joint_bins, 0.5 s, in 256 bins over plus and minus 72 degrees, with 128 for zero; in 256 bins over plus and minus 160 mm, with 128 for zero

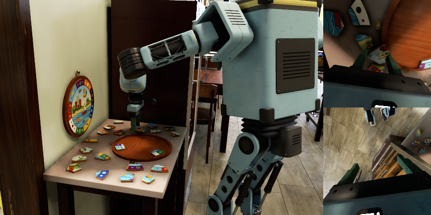R joints 156 9 -138 132 -51 37 -101, 286 -89 330, 0 0 -100, 0 100 0, 110. L joints 59 64 -81 96 67 -64 78, 385 399 45, 0 0 -100, -67 74 0, 54. Torso joints 505. Base. Camera -818 1035 569, 80 -52 -30, -54 -84 4

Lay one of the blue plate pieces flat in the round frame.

128 128 128 128 128 128 128 255 112 158 126 145 127 150 185 111 128 128 128 128
